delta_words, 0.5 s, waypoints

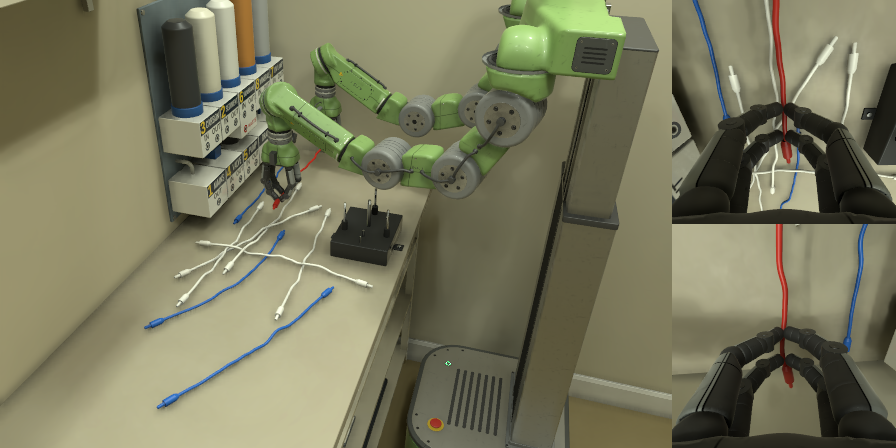R -27 786 1704, -1 100 1, -94 -2 35, 0, tips 18 -7 148, 18 7 147, -18 9 147, -18 -8 147. L -134 785 1388, -1 100 1, 93 1 -36, 0, tips 18 7 147, 18 -9 148, -18 -8 147, -18 9 148. Base. Camera 1691, 0 54 84, 100 -1 0

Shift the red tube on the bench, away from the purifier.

R right 82 down 25 near 47 tipnear 1 cw 3 tipright 1t500541467i500448451m500447450r500552450 L right 64 down 26 near 41 cw 3 tipright 1t500460467i500553450m500551450r500448451 B500500500
